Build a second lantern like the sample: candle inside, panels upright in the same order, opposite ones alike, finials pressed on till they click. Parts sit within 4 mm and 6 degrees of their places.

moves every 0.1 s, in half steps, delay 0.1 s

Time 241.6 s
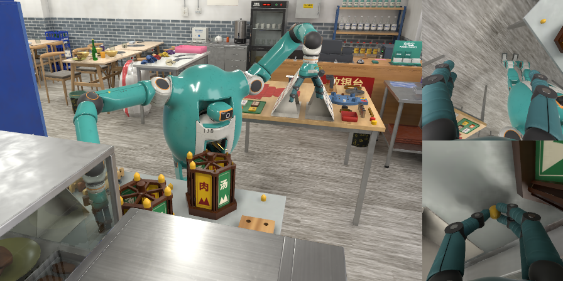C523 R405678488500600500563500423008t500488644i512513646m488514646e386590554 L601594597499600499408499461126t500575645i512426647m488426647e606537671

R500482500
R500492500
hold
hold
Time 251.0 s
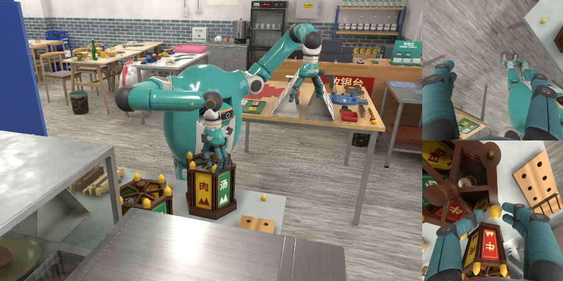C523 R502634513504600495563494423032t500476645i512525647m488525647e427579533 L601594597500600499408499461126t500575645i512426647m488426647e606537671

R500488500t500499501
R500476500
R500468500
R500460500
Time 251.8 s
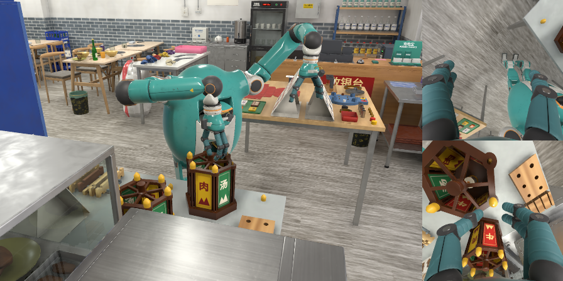C523 R502620512504600495563493423032t500475646i512524647m488524646e428573534 L601594597500600499408499461126t500575645i512426647m488426647e606537671

R500488500
hold
hold
hold
B496504500
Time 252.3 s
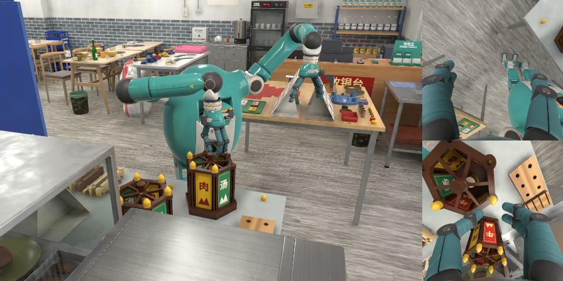C523 R502618512504600495563494423032t500475646i512524647m488524646e428573535 L601594597500600499408499461126t500575645i512426647m488426647e606537671

B487512501
B478520501
B472524502
B472524502
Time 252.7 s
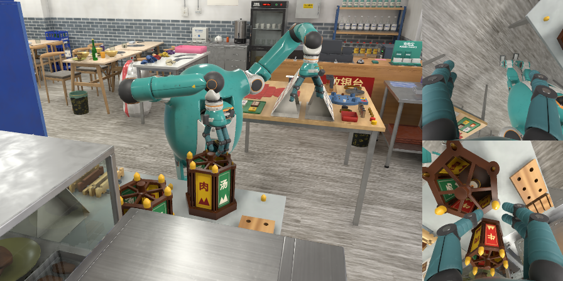C523 R505619520504600495563494423032t500475646i512524647m488524646e432573545 L604594605500600500408500461126t500575645i512426647m488426647e609537682

B477520502
B487512501
R500504493
hold
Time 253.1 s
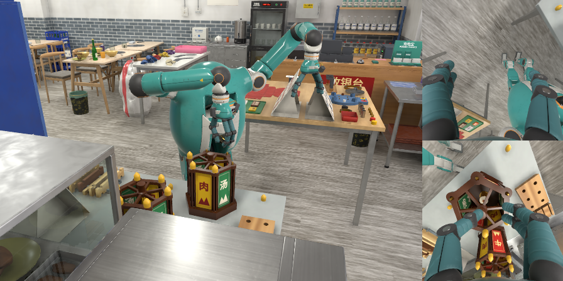C523 R510618532504600495564493423032t500475646i512524647m488524646e436573553 L609594617499600499408499460126t500575645i512426647m488426647e612537691

hold
hold
hold
hold
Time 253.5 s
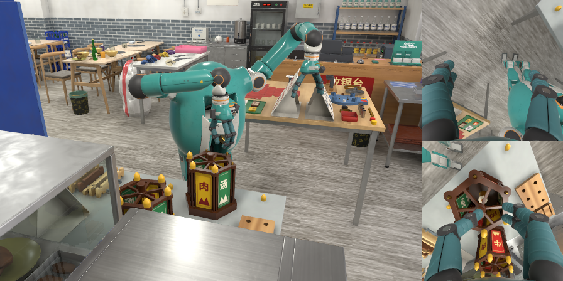C523 R509618531504600495563494423032t500475646i512524647m488524646e436572552 L608594616500600499408499461126t500575645i512426647m488426647e612537690

hold
hold
hold
hold
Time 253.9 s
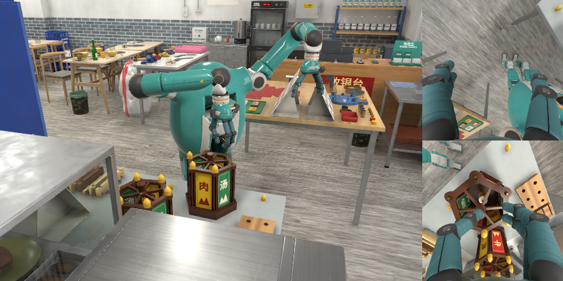C523 R509618531504600495563494423032t500475646i512524647m488524646e436573552 L608594616499600500408499461126t500575645i512426647m488426647e612537690

R485500510
R466500518
R447498529501500502500
R430498540
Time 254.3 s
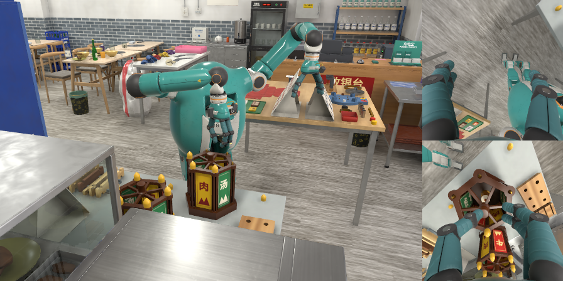C523 R505618534504600495564494423032t500475646i512524647m488524646e429572554 L608594616499600499408499461126t500575645i512426647m488426647e612537690

R420502547503500501500
R413508549
R410520549502500503500
R414534548502500503500
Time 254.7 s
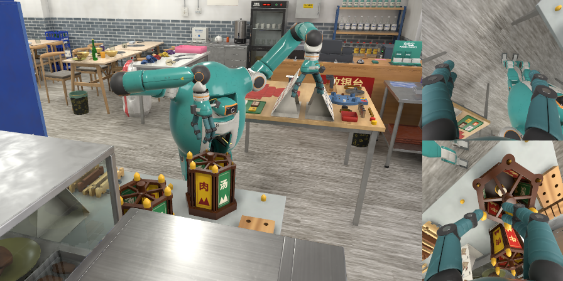C523 R487619544504600496564494423032t500475646i512524647m488524646e410572562 L608594616499600499408499461126t500575645i512426647m488426647e612537690

R419546545
R423554543504500502500
R428564539
R434574535
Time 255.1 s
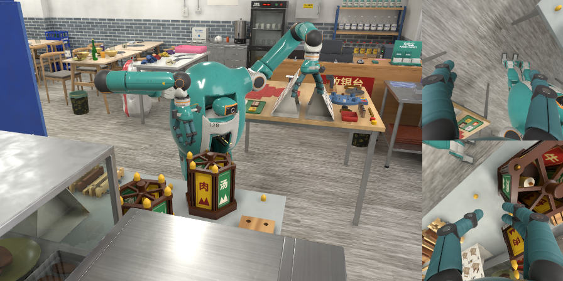C523 R470630554502600497564497423032t500475646i512524647m488524646e394573574 L608594616499600499408499461126t500575645i512426647m488426647e612537690

R447582529503500501500
R457590522504500502500
R470598516
R478598510501500502500e501522494
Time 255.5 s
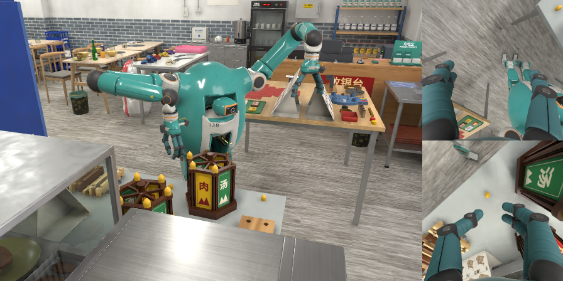C523 R459649560501600499564499423032t500475646i512524647m488524646e387576580 L608594616499600499408499461126t500575645i512426647m488426647e612537690

R486592507
R493578504
R498562504501500502500
R500540500
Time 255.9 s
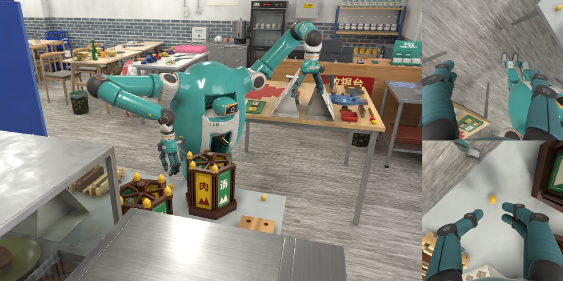C523 R456668562500600500564500423032t500475646i512524647m488524646e389582577 L608594616499600500408499461126t500575645i512426647m488426647e611536690

R499520498
hold
hold
R501512502
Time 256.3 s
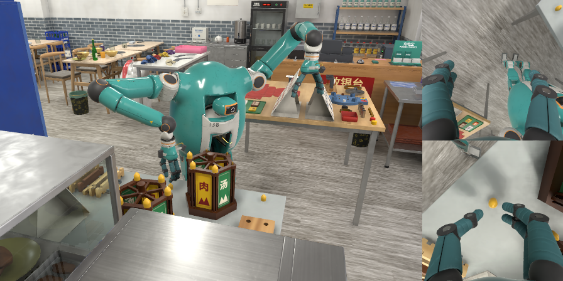C523 R456672561500600500564500423032t500475646i512524647m488524646e389583576 L608594616500600499408499461126t500575645i512426647m488426647e611536690

R502526503
R501534502
R500536500
R498534501
